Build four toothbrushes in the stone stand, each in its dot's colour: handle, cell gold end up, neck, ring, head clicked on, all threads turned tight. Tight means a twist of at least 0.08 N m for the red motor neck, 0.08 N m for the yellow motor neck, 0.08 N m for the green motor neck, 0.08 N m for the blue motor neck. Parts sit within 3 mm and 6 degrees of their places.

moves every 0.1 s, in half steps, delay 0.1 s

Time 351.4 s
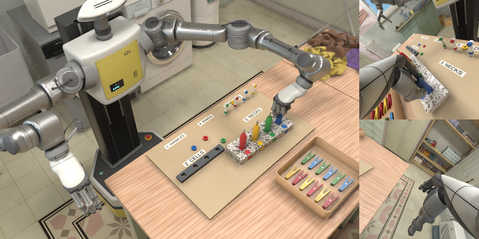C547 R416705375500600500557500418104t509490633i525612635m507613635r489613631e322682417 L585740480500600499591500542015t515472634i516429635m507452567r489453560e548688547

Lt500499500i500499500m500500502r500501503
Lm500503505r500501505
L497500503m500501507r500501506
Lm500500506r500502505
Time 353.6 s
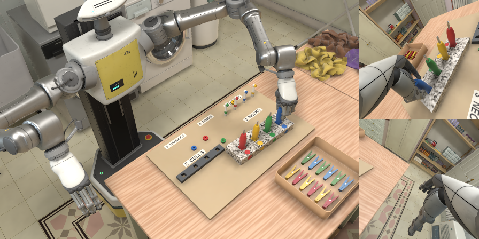C547 R416705375500600500557500418104t509490633i525612635m507613635r489613631e322682416 L585741480499600501479498598019t515474634i517424636m507453580r489457571e550673585

hold
hold
hold
hold
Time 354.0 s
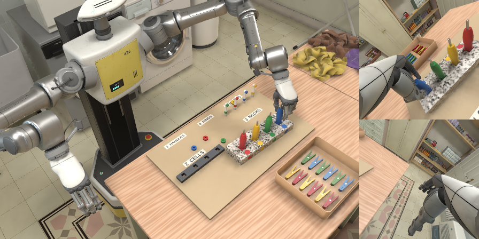C547 R416705375500600500557500418104t509490633i525612635m507613635r489613631e322682416 L585740479499600500462500592019t515474634i517424636m507453580r489457571e550672586

L499498504501502498500i500502500
L499500504501504498500t501496501i500505500
L500500503500504500500i500506500
L500498503500506500500t501495500i500506500
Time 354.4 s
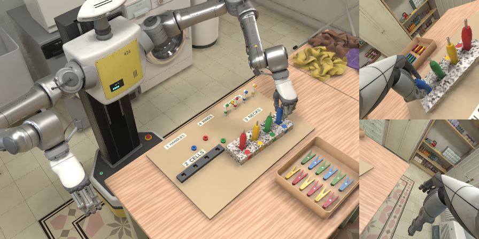C547 R416705375500600500557500418104t509490633i525612635m507613635r489613631e322682416 L585741479500600500463500593016t515472634i517427636m507453580r489457571e550672586

L500498503500508500500t500499500i500506500
L499498502500516500500t500499499i499502499
L500500503500540500500t501492498i501507498m500500499r500500499
L499500504500566500500t502484496i502512496m500500496r500500497e512540479
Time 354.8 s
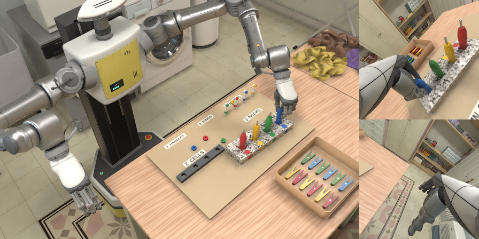C547 R416705375500600500557500418104t509490633i525612635m507613635r489613631e322682416 L585741479500600500473500596013t515471634i516431636m507453580r489457571e550672586

L499498504500584500500t502481495i503517495
L497498503500592500500t501483495i503517494m500500497r500500497
L496498502500596500500t501484495i503518494m500500497r500500497
L495498503500596500500t501487496i503516495m500500497r500500497
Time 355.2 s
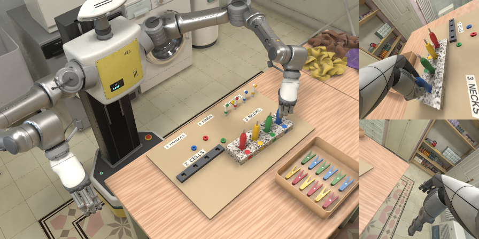C547 R416705375500600500557500418104t509490633i525612635m507613635r489613631e322682416 L586741480501600500531500595010t516468634i516431636m507452576r489457567e552681580

L497498503502596501500t501485496i503518494m500500497r500500497e490532376
L500498503502596501500t501485496m500500497r500499497
L497498503503576500500t501484495m500500497r500499497
L496498505503548500500t500485495m500500497e475502405
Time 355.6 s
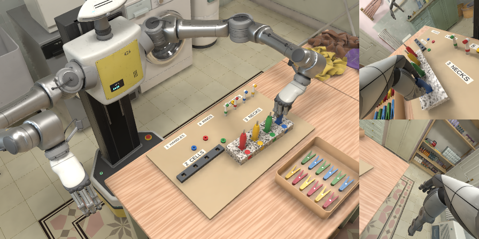C547 R416705375500600500557500418104t509490633i525612635m507613635r489613631e322682416 L586741480500600499583501555010t516468634i516431635m507452573r489456563e551688558

L496498505504524498500t500484495m500500497r500499498
L498498506503510497500t500484495m500500497
Lt500483495m500499497r500499499
Lt500483495r500498499
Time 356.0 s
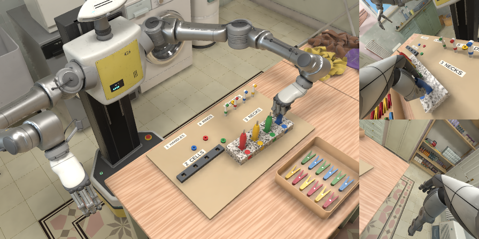C547 R416705375500600500557500418104t509490633i525612635m507613635r489613631e322682417 L585741480500600499591501542011t515469634i516431635m507452569r489455561e548688547

Lt500485496i502516495
Lt500493498i501507498m500501500r499500500
Lt500501500i501500500m500501501r500502501
Li500499500
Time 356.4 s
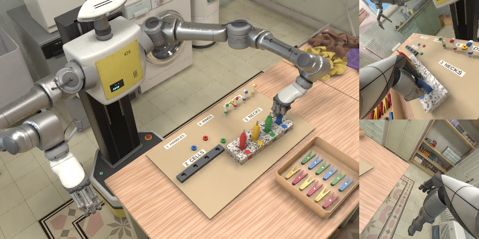C547 R416705374500600500557500418104t509490633i525612635m507613635r489613631e322682417 L585741480500600500591500542012t515469634i516431635m507452568r489454560e548688547

hold
L497498503t500501500i500499500
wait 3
L499496504t500502500i500498500
L499494504500498500500t500503500i500496500m500500502r500500503
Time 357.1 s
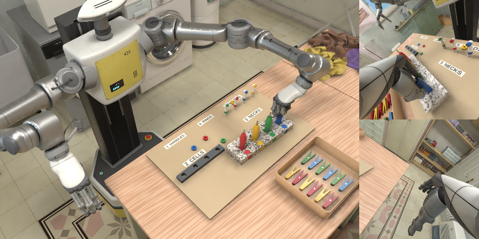C547 R416705375500600500557500418104t509490633i525612635m507613635r489613631e322682416 L585741480500600500591500542015t515471634i517428636m507452569r489455561e548688547

L497484503i500496500m500500506r500501506
L497472503m500500506r500501506
L497454503t500501500m500500507r500501506
L497442503m500500502r500500504
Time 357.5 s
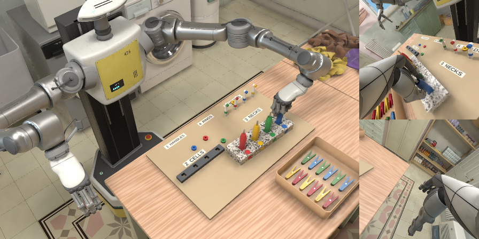C547 R416705375500600500557500418104t509490633i525612635m507613635r489613631e322682416 L586738480500600500591500542019t515474634i517424636m507452574r489456567e548687547

L497436503m500500502r500500503
L496438505m499501503
L496452505500502500500
L496468505m500500502
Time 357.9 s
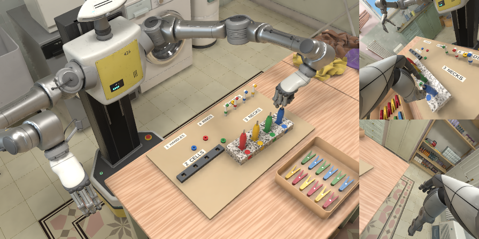C547 R416705375500600500557500418104t509490633i525612635m507613635r489613631e322682416 L586725480500600500591500542020t514474634i517424636m507453578r489457571e547681545

L497484503
hold
Lm500500501
hold
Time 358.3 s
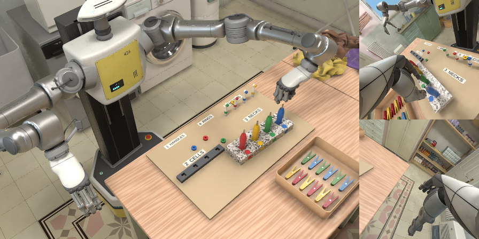C547 R416705374500600500557500418104t509490633i525612635m507613635r489613631e322682416 L586721480500600500591500542020t514474634i517424636m507453580r489457571e545679543

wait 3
L496500505
Le495496491
hold
hold
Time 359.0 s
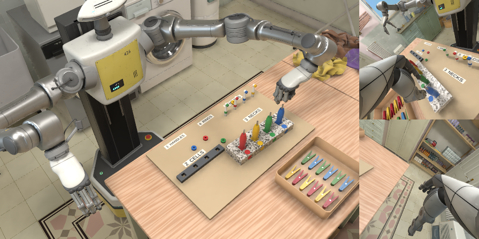C547 R416705375500600500557500418104t509490633i525612635m507613635r489613631e322682416 L586721480500600500591499542020t514474634i517424636m507453580r489457571e545679543

hold
Lt500501500i500498500
Lt498509502i499489502
Lt496521502i499477501
Lt495529500i500471499
Lt496526497i501477497
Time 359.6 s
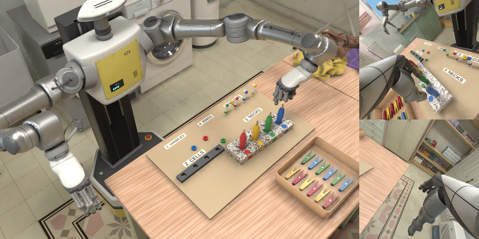C547 R416705375500600500557500418104t509490633i525612635m507613635r489613631e322682416 L586721480500600500591500542036t513485636i516411638m507453580r489457571e545678543

Lt498515497
hold
hold
hold
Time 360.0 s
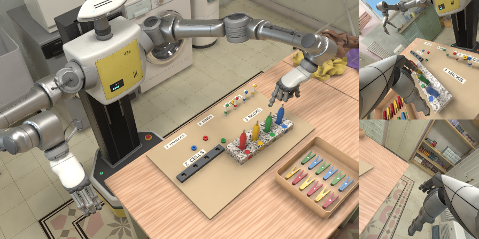C547 R416705375500600500557500418104t509490633i525612635m507613635r489613631e322682416 L586721480500600500591500542073t509510633i517388635m507453580r489457571e545678543

L483498502500496500500t501496501i500503501
L464500499499490502500t501492501i499507501
L438502496499480502500t502490501i500510501
L417508494499472502500t502490500i500510500
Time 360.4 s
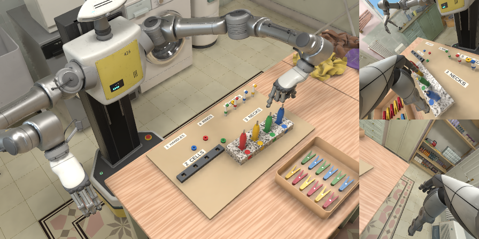C547 R416705374500600500557500418104t509490633i525612635m507613635r489613631e322682416 L581721479500600501589500546064t510504634i516394636m507453580r489457571e547678549

L402522490496468502500t502491499i500509499e517492594
L396536488496466502500t502491497i500510496
L394544488496466505500t502491494i500510493
L394546488496466505500t502491491i500510490
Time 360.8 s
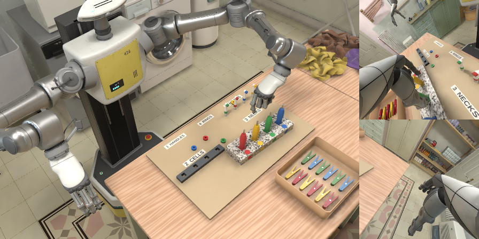C547 R416705375500600500557500418104t509490633i525612635m507613635r489613631e322682416 L561727476501600500576499565044t512491632i516409633m507453580r489457571e551676569

L395544487496466505500t502491491i500509492e498490540
L395544487496466502500t502490494i500509495
L395544487496466502500t502491497i500504498
L394544488496466502500i500503500
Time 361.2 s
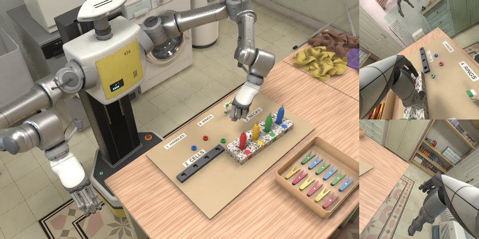C547 R416705375500600500557500418104t509490633i525612635m507613635r489613631e322682416 L540737473500600499558501581025t515478622i517421623m507453580r489457571e551674578

L396544488496466502500t501496500i501504500
L396544488496466502500t498506503i500503499m500500499
L402548490496470502500t499506500i500501500m499500500
L414550492495476503500t500502499i500501500
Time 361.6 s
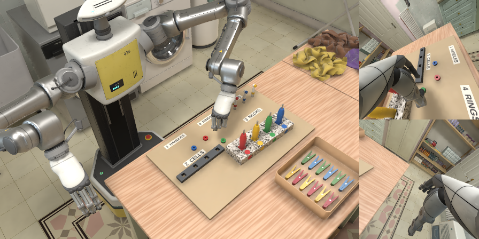C547 R416705375500600500557500418104t509490633i525612635m507613635r489613631e322682416 L519746470500600498537502593022t515478624i517425623m507453580r489457571e550670578

L440546495495484503500
L467536499497490503500t501495500m501500500
L487520500t500498500i500502500
Lt500494499i501507498m500500498r500500498
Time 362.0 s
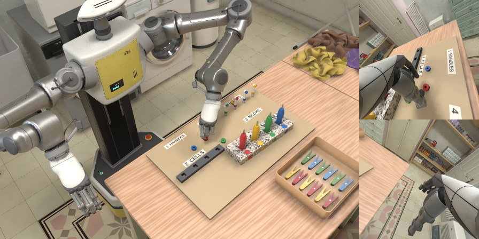C547 R416705375500600500557500418104t509490633i525612635m507613635r489613631e322683416 L509754469499600496527504596021t515476622i517425623m507453580r489457571e552680573

Lt500498500i500500501m499500500r500500501
Lt500496500i500501500m499500500r500500501
Lt500500501i499496501m500500501
hold
L502500504t500501500
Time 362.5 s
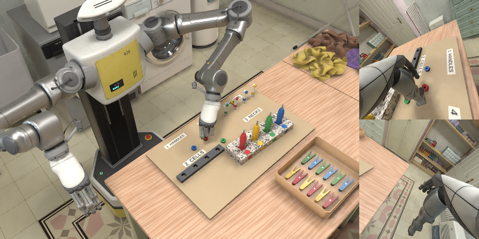C547 R416705375500600500557500418104t509490633i525612635m507613635r489613631e322682416 L509755469498600496527505596016t516472622i518427623m506453580r489457572e552681573

L503500503
hold
hold
hold
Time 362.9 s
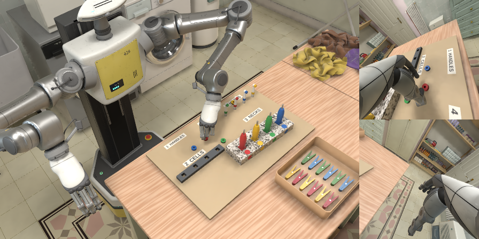C547 R416705375500600500557500418104t509490633i525612635m507613635r489613631e322682416 L509755469498600496527505596018t516473622i517425624m506453580r489457572e552681573

L500504503498500499500
L500514503
L500526503
L500532503
L499530502
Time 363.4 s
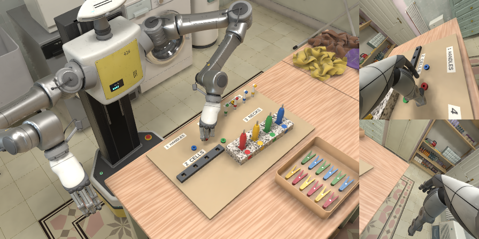C547 R416705375500600500557500418104t509490633i525612635m507613635r489613631e322682416 L509758469499600495527505596018t516473622i517425624m506453580r489457572e553684573

L499524502
L500514503
L499508504
L500504503
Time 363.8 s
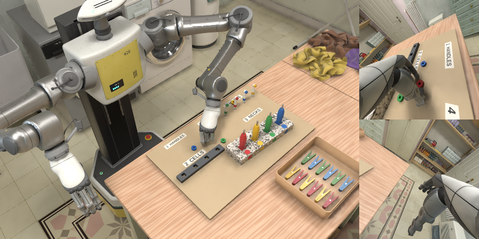C547 R416705374500600500557500418104t509490633i525612635m507613635r489613631e322682416 L509763468499600495527505596018t516473622i517425624m506453580r489457572e553688572

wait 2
Lt500497501i500503500
L500502503500502500500t501496501i501505500
hold
L499502502500502500500t501496501i501505500
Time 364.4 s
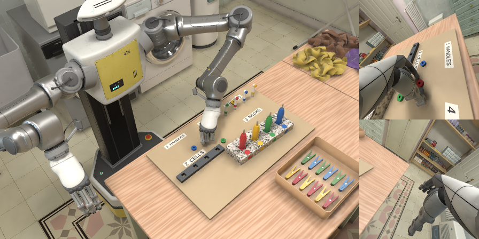C547 R416705375500600500557500418104t509490633i525612635m507613635r489613631e322683416 L509763469499600495527505596016t516472622i518427624m506453580r489457572e553688572

L499504502500502500500t501495500i500505500
Li500505500
L499504502500502500500t501495500i500505500
L500500503500504500500t501496500i501505500
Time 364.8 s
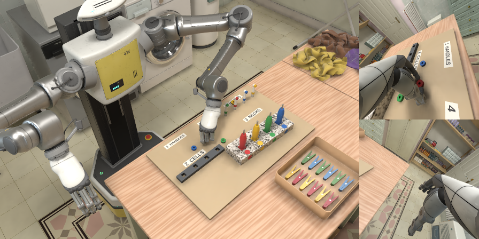C547 R416705375500600500557500418104t509490633i525612635m507613635r489613631e322683416 L509763469499600496529504596010t516470622i518433624m506453580r489457572e553688572

L500488503t500500501i500501500
L504472501t500498499i501503498m500500499r500500498
L518448494m500500497r500500497e491446498
L533430485500498500500t500496499i500504499m500500496r500500497e487430497
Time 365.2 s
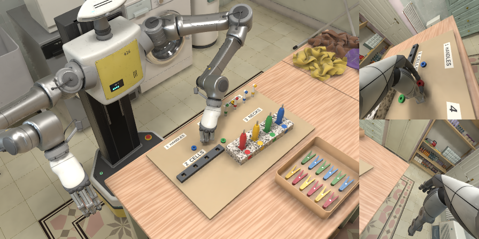C547 R416705374500600500557500418104t509490633i525612635m507613635r489613631e322683416 L509761468499600496530504595008t517468622i519434624m507453579r489457571e553685571

L550422474r500500497e484428492
L561422467500498500500m500500497r500500497e483434486
L567424462498498499500r500499497e484446485
L569426463498498499500
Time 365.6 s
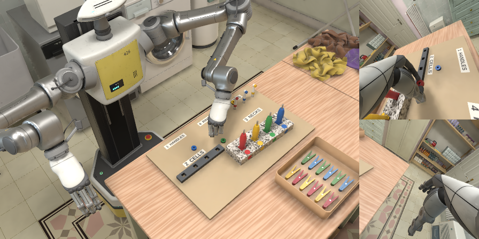C547 R416705374500600500557500418104t509490633i525612635m507613635r489613631e322683416 L519746463499600496529504596007t517468622i518435624m507453575r489457567e550671571

L567426465500498500500m500499498
L567426465500498500500
L565434465
L559448468500498500500
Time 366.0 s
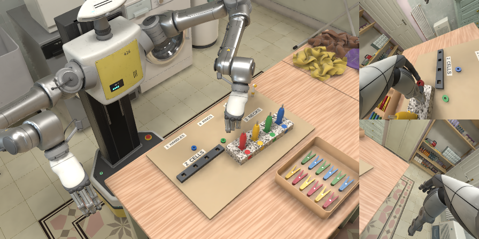C547 R416705375500600500557500418104t509490633i525612635m507613635r489613631e322683416 L533731455499600495528505596008t517468622i518435624m507453573r489456565e548665567

L545476477
L530498486500498497500
L515508494e499502486
L504506501
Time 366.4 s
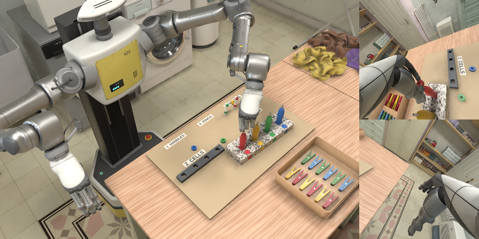C547 R416705374500600500557500418104t509490633i525612635m507613635r489613631e322682416 L543725449499600495527505596008t517468622i518435624m507452572r489456565e547667563

L500502503
hold
L500500503
hold
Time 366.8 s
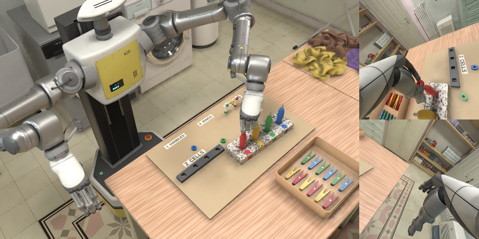C547 R416705375500600500557500418104t509490633i525612635m507613635r489613631e322682416 L544726449500600495527505596008t517468622i518435624m507452572r489456565e547666562

hold
L499500504
L499504504502500501500
L500506503
L500506503
